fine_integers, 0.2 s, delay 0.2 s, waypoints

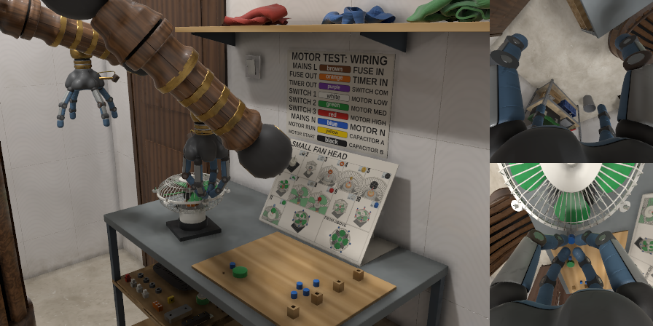R 562 -33 172, 0 0 -100, 39 -92 0, 19, tips 0 -21 177, 21 1 178, 0 17 176, -16 0 175. L 561 561 324, 0 0 -100, 0 -100 0, 195, tips 0 110 179, 110 0 179, 0 -110 179, -110 0 179. Base. Camera -330 -930 634, 73 62 -28, 64 -77 -1
56176,-3340,17183,-30758,-6254,-40,1862,0,-2128,17747,2148,76,17789,9,1694,17576,-1598,-14,17532,56148,56115,32392,31410,2,-38,19540,0,10975,17884,10975,1,17884,4,-10977,17882,-10978,3,17882,0,0,0

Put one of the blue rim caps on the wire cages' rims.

56121,-3322,17009,-30759,-6091,-99,1472,0,-1918,17680,1700,-284,17571,0,1698,17582,-1615,-14,17536,56152,56114,32400,31414,10,-21,19540,0,10975,17884,10975,1,17884,4,-10977,17882,-10978,3,17882,12,12,6
